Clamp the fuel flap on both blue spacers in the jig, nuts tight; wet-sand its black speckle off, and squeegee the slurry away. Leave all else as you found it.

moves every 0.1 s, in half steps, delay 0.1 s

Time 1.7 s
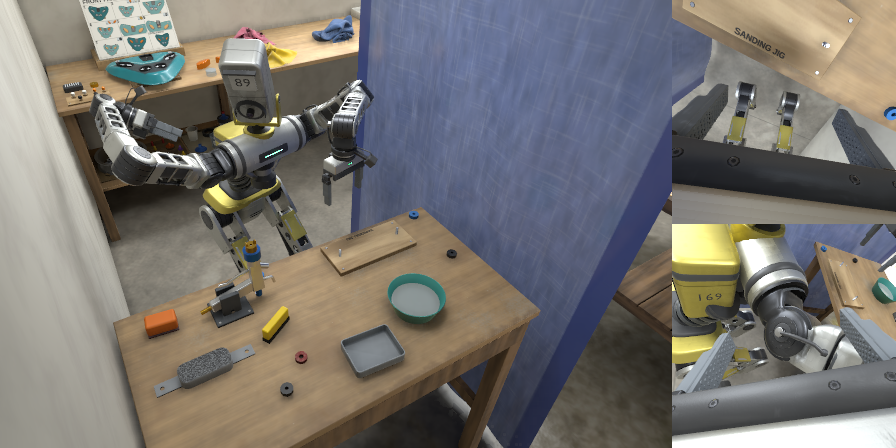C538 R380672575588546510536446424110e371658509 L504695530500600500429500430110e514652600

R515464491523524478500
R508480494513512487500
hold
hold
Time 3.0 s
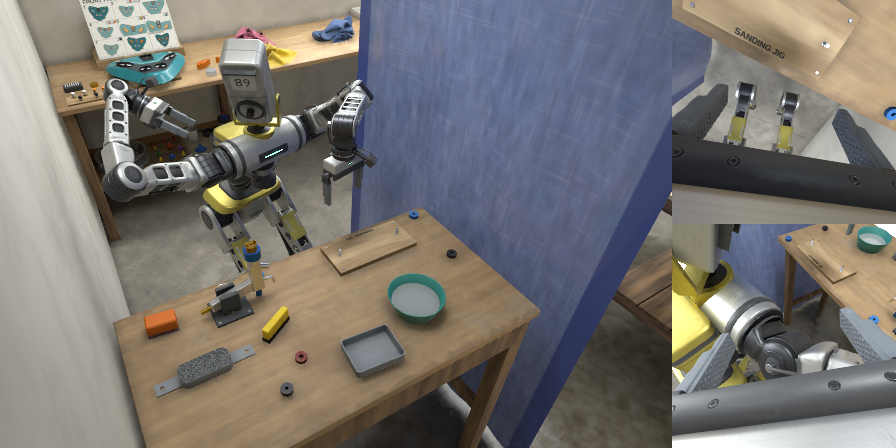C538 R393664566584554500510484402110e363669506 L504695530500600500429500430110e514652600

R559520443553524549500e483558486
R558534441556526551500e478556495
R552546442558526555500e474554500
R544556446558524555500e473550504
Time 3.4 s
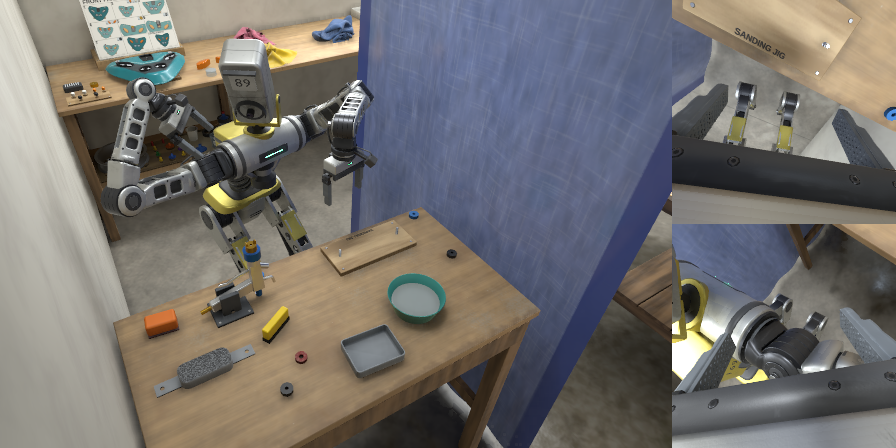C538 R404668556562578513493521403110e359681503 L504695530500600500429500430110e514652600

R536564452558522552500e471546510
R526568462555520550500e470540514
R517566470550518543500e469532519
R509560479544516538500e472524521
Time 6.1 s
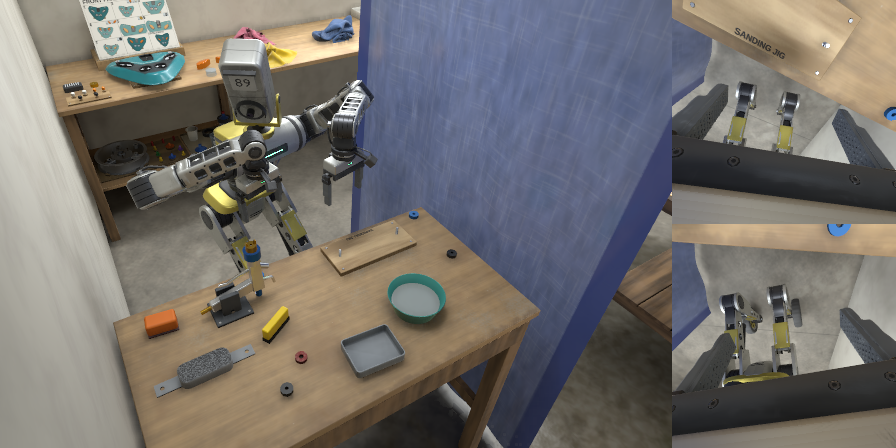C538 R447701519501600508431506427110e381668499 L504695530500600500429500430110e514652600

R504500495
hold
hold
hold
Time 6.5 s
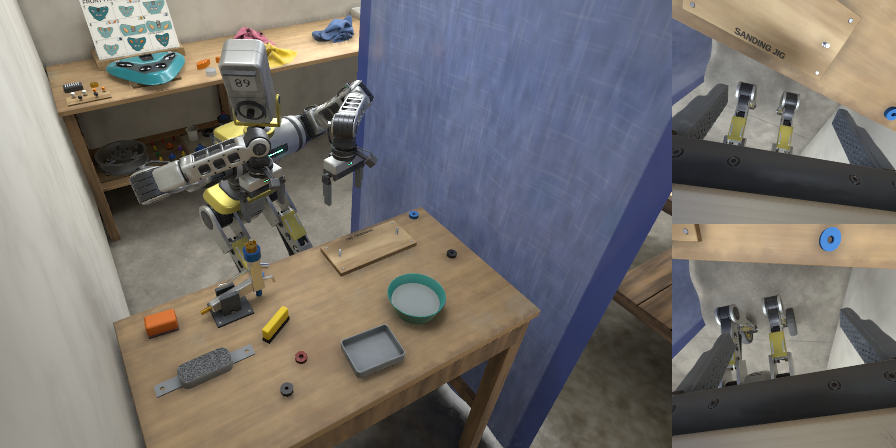C538 R449700517500600500430500428110e382666500 L504695530500600500429500430110e514652600

R493506497500486500497 L512506507500494500500
R484512492500468500488 L529516516500484500490
R471524482500442500500 L553528527500472500500
R459536472500420500490 L572538538500460500489
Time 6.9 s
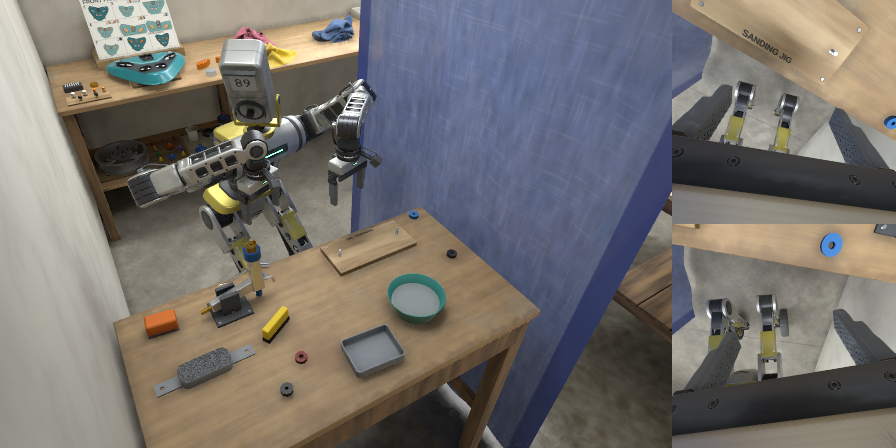C538 R446702516500600500444500417098e381668499 L508697532500600500435500424100e516653602

R455544461500408500500e448550497 L584544545500450500500
R458550453500402500490e450550501 L586546547500446500492
R473554447500400500500e463544501 L586544547500446500500
R491556444500398500490e480536499 L589544546500446500491
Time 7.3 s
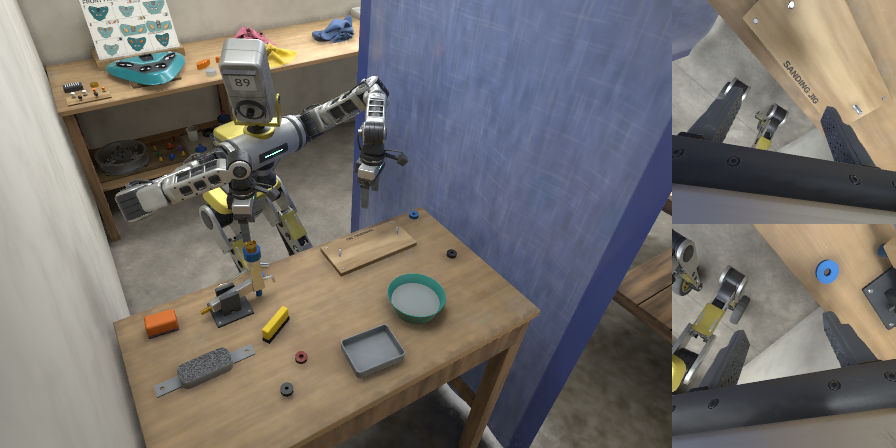C538 R437713506500600500511500401078e370679498 L526707542500600500468500405083e527654613

R513554443500398500500e502524494 L589546546500446500500e530512542
R529552446499400502491e520516488 L587546548502446501491e525514539
R531554456497402500500e523514488 L586546547500446500500e531526538
R525554469498410499497e515516491 L586548544500446500493e535538536
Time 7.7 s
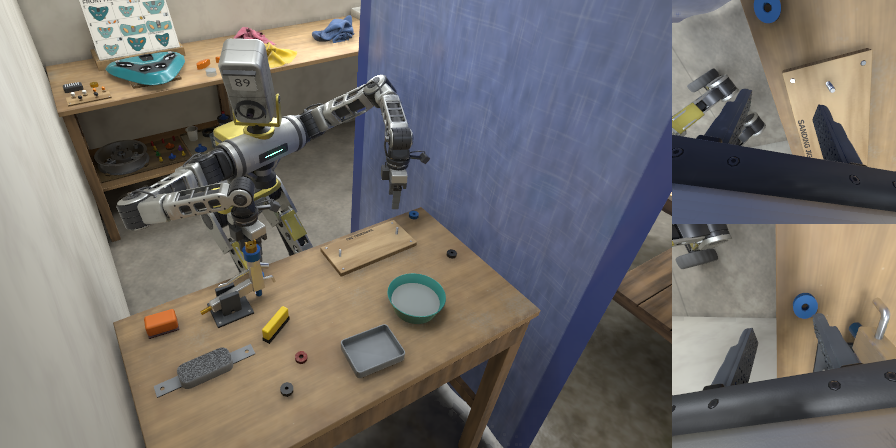C538 R441725494500600500576501435059e370685497 L546717553499600500509500400066e534657623

R514540483498432499500 L577554542501450498500e534544531
R505526494500458500500 L566560536501456498500e531544525
R501512498500480500500 L541552523500468500500
L520538511500480500500
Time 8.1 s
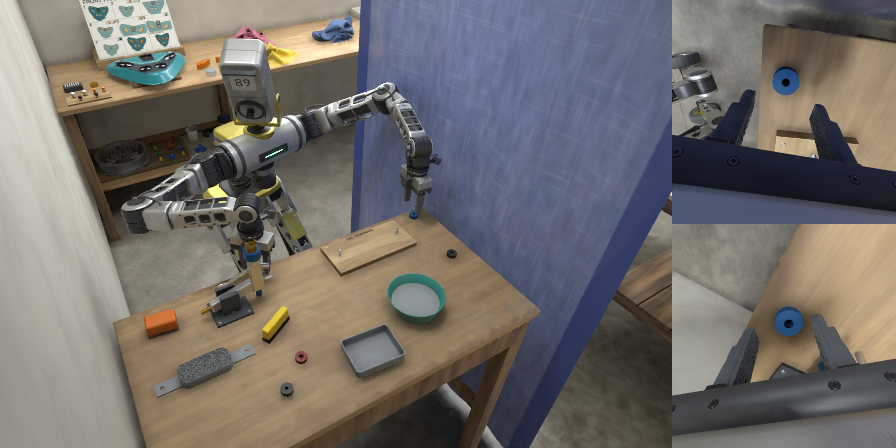C538 R443732491500600500596500473056e372688496 L560728561500600500541500409059e541667630

L506520502
L501506498500498500497
hold
hold
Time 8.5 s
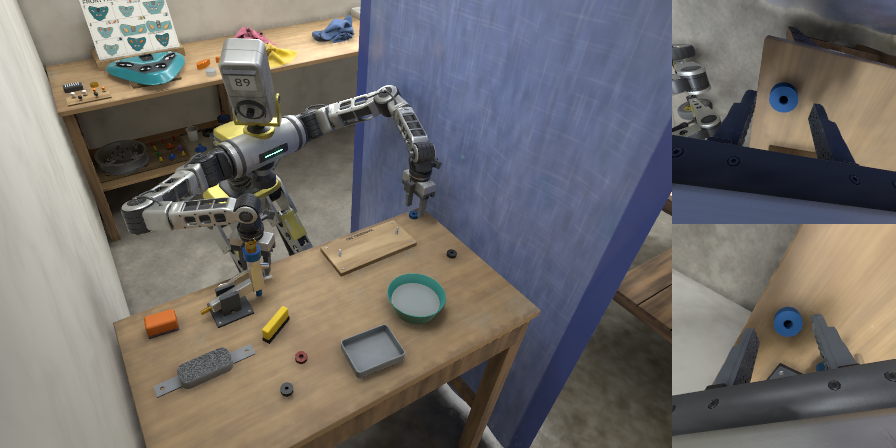C538 R443733491500600500597500475056e372688496 L563733562499600500550500413056e542669631

hold
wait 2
Le491484495
Le484470492
Le482470490
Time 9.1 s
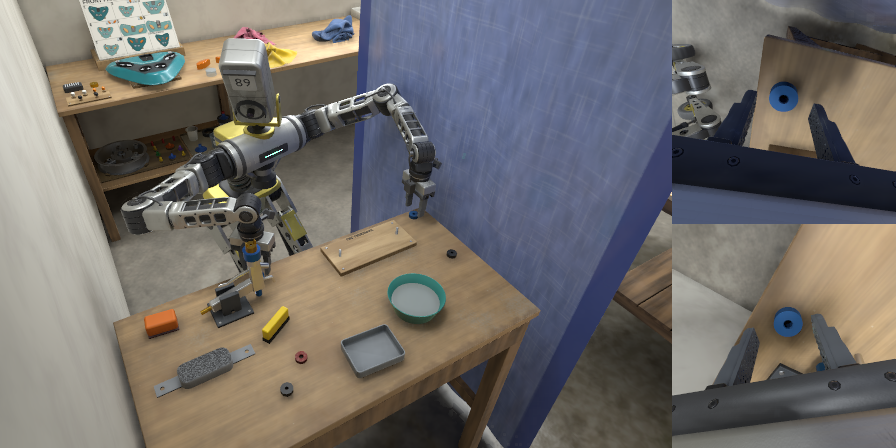C538 R443733491500600500597500475056e372688496 L563733562499600500550500413056e542668630

hold
hold
R500500500
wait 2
R503500497500470500500
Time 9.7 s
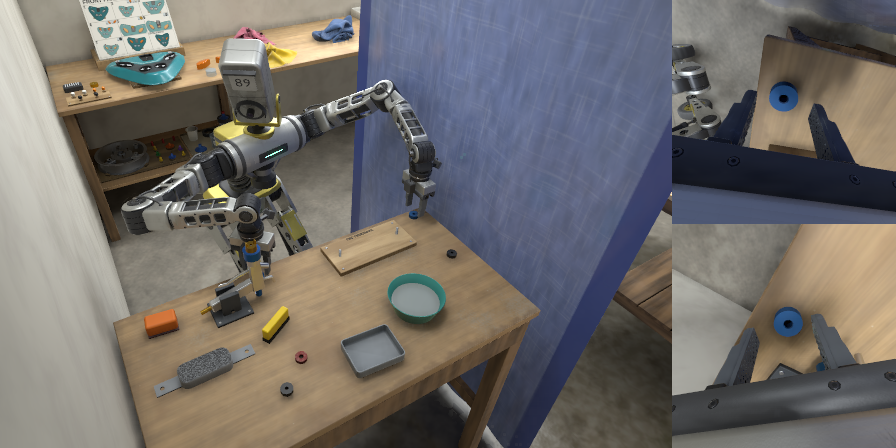C538 R443733491500600500597500475056e372688496 L563733562499600500550500413056e539664629

R507500495500446500500
R505500497500460500500
hold
L499498502
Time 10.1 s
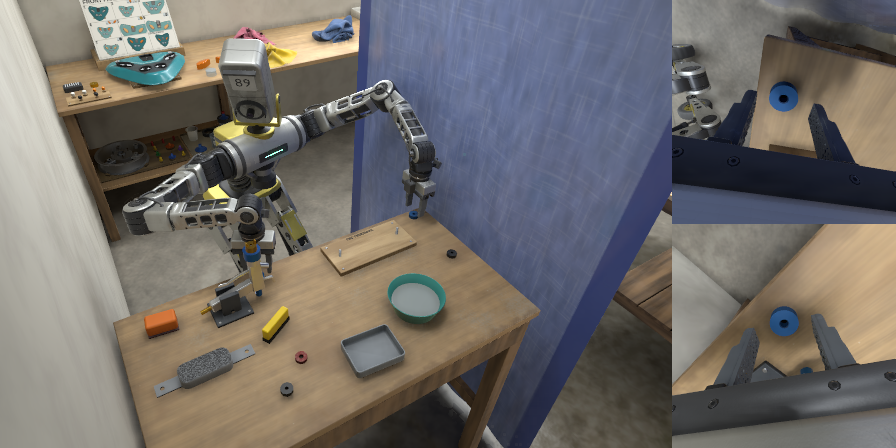C538 R444733490500600500600500499056e373688495 L563733562499600500550500413056e539664629

hold
R500502500 L500502500
R500512500 L500512500e507512503
R498524499 L500522500500500497500e512520504
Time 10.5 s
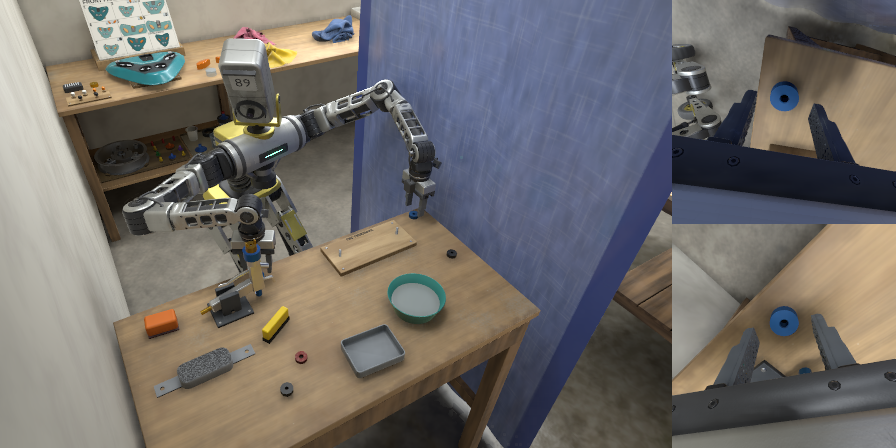C538 R444733490500600500600500502056e373688495 L563733562499600500550500413056e539664629

R498528499 L502528501e510520503
R500524500 L500524500500500500500e509518502
R502514501 L500516500
R500506500
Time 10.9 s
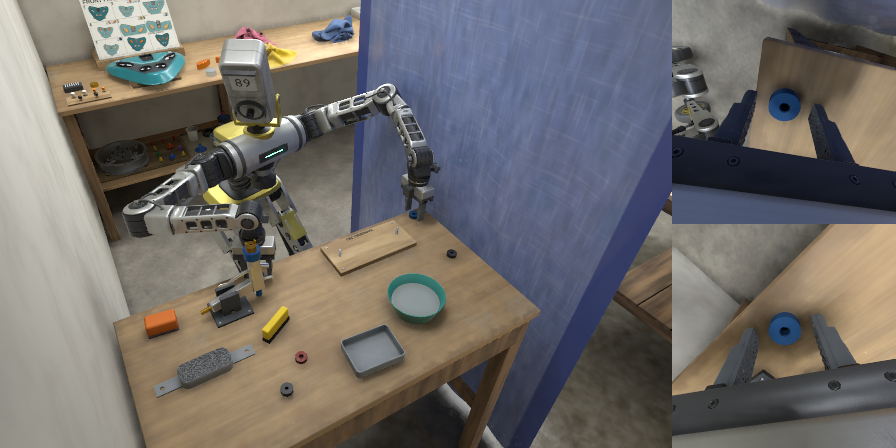C538 R444738490500600500600500501056e372690495 L563738562500600500550500413056e542668630

hold
R500500500500500500460 L500500500500500500460
R500498500500500500460 L500500500500500500460
R500498500500500500460 L500500500500500500460e503506503
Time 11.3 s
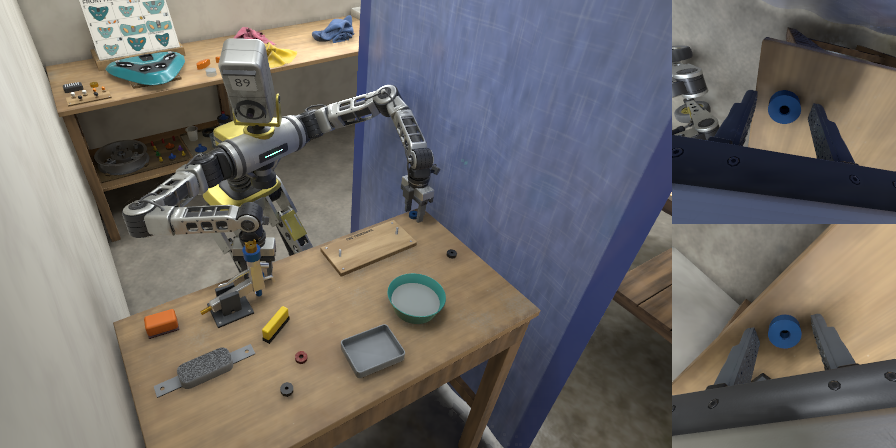C538 R444739490500600500600500501042e372690495 L563739562500600500550500413041e542669630

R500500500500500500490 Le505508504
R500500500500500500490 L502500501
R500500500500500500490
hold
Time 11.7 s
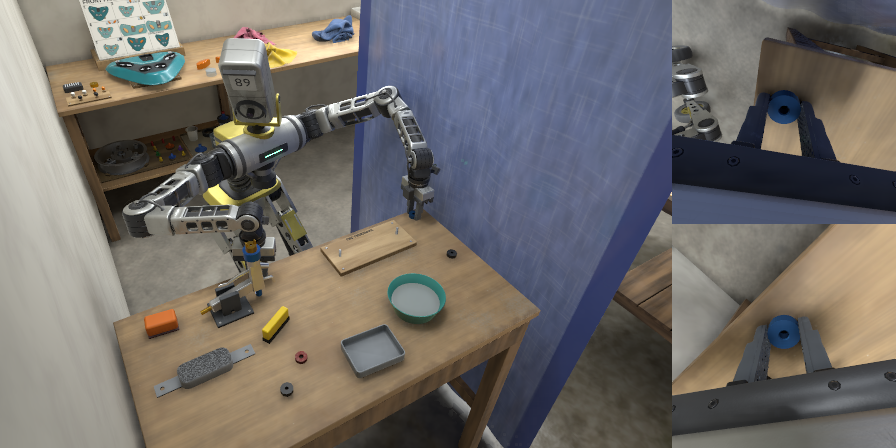C538 R444739490500600500600500501030e372690495 L563739562500600500550500413031e543670630

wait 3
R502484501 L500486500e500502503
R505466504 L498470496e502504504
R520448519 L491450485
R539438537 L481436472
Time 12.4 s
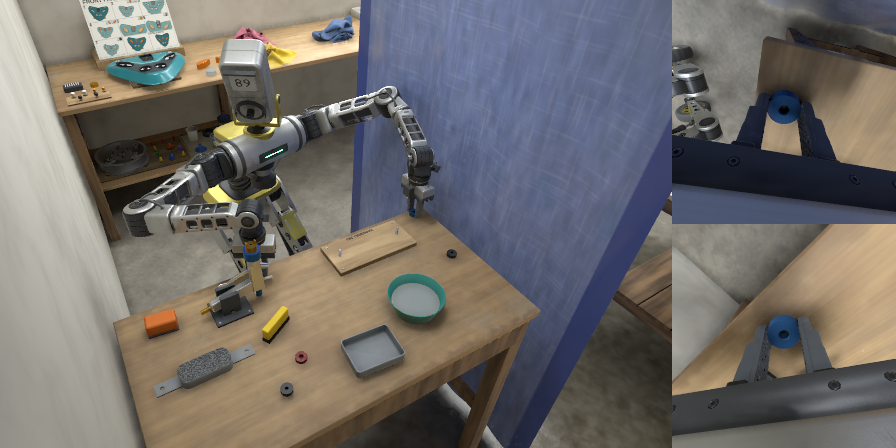C538 R444736490500600500600500501030e373689495 L563736562500600500550500413031e543670631

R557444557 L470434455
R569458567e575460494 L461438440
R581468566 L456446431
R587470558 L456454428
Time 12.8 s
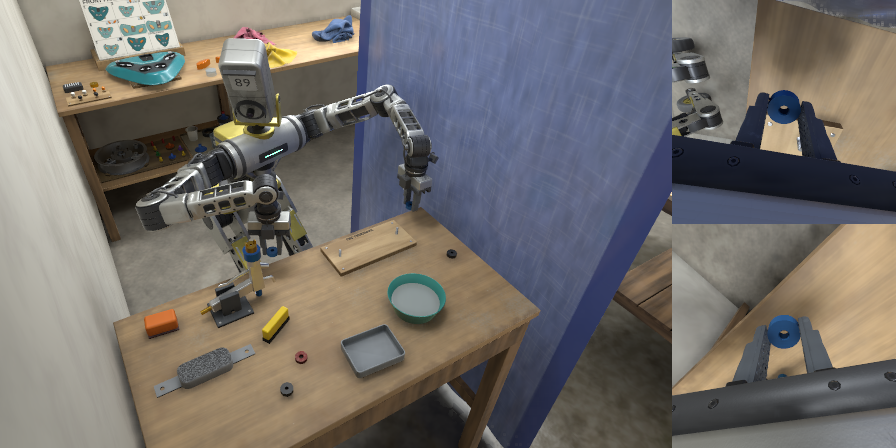C538 R456723502500600500600500501030e386682494 L557721552500600500550500413031e538666622

R594472543 L457468432
R601472525 L461484440
R603474509 L476502460
R603476496 L490516481
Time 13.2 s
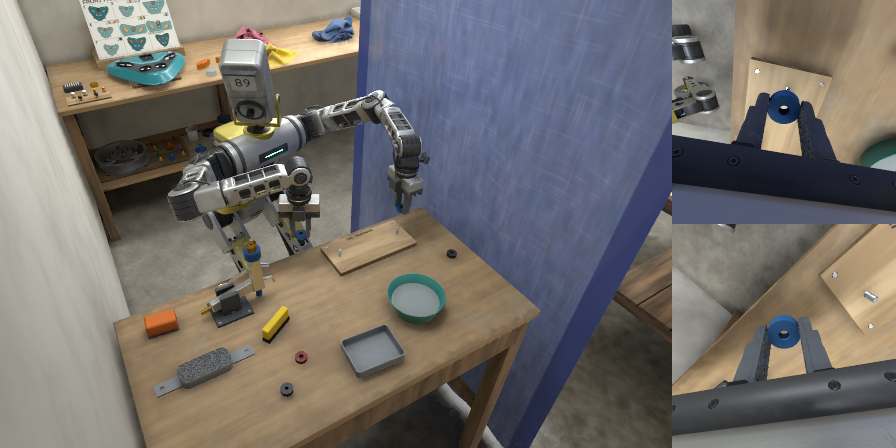C538 R477717512499600500600501501030e408675496 L547714538500600500550500413031e531665607

R600484488 L498514493
R589496485e581492537
R561514488 L500500500
R532522492
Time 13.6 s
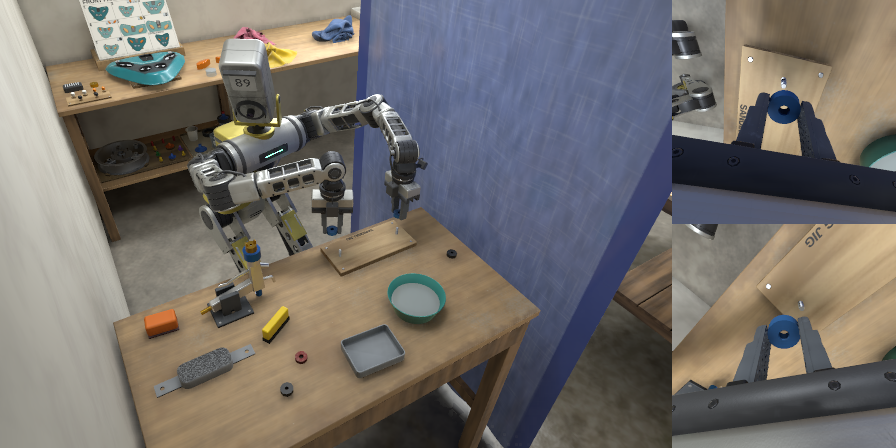C538 R498713510499600501600501501030e428673503 L546716535500600500550500413031e530666605

R509518495
hold
hold
hold
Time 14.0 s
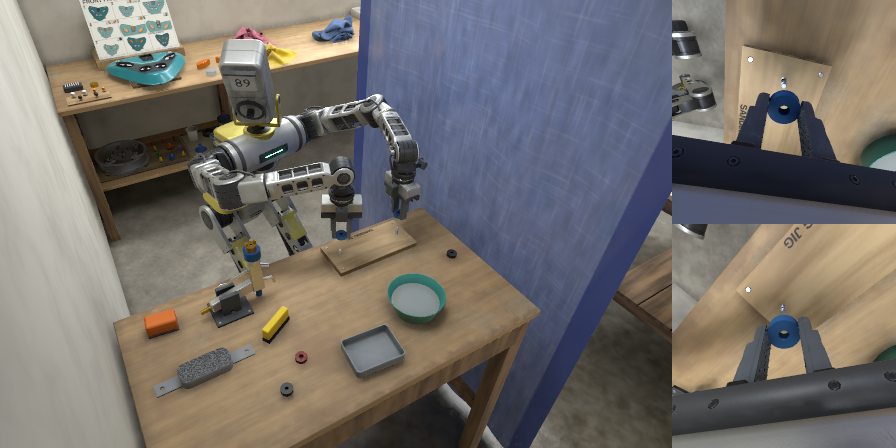C538 R502716510500600500600500501030e432674505 L546716535500600500550500413031e530666605

R498512499 L500512500
R498524499 L500526500
R498540496 L500542500e506506502
R498548496 L500550500
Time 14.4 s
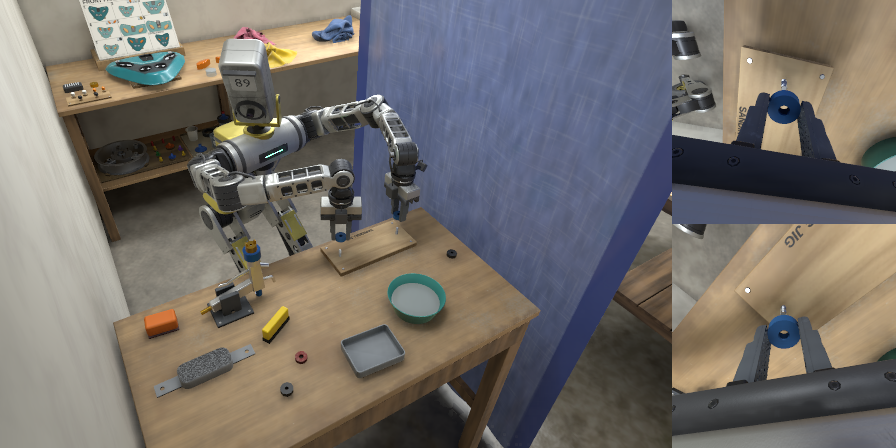C538 R502719509500600500600500501030e431676504 L546719535500600500550500413031e531667605

R498540499 L500540500
R500526500500502500500 L502526501500502500500
R499518502500516500500 L502518501500516500500
R500516500500528500500 L500518500500528500500
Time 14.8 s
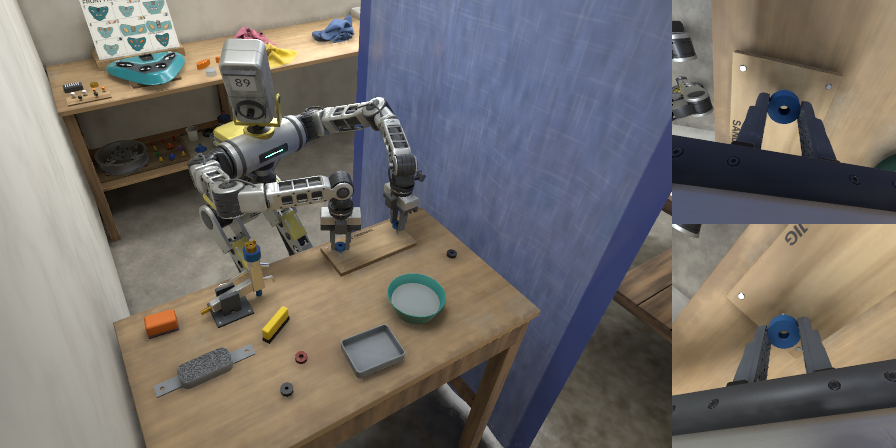C538 R502727509500600500600500501030e431679502 L546727535500600500549500413031e532669606

R500510500500520500500 L498510499500520500500
L500502500
R500500500
hold
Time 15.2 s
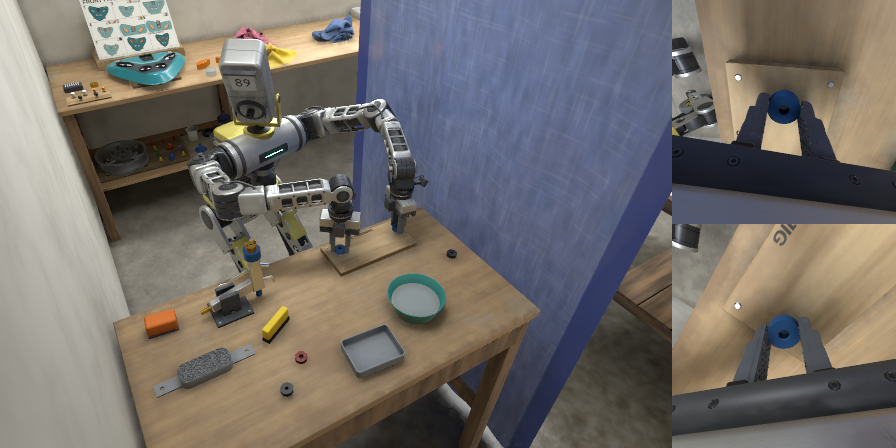C538 R502730509500600500599500487030e430680502 L546730535500600500537500407031e533670606

L500502500
R500508500 L500508500
R500518500 L500516500
R500522500 L500522500
R500520500 L500520500
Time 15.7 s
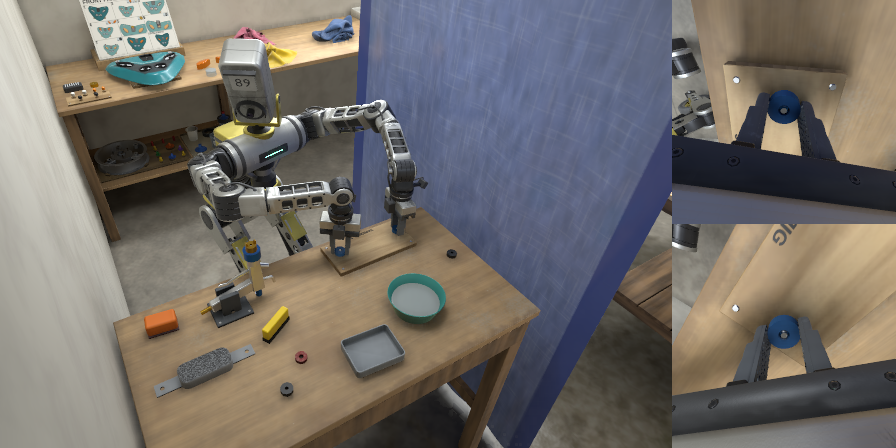C538 R502732509500600500599500488030e430681502 L546732535500600500537500407031e533671606

R500514500 L500512500
R500504500500500500520 L500504500500500500519
hold
hold
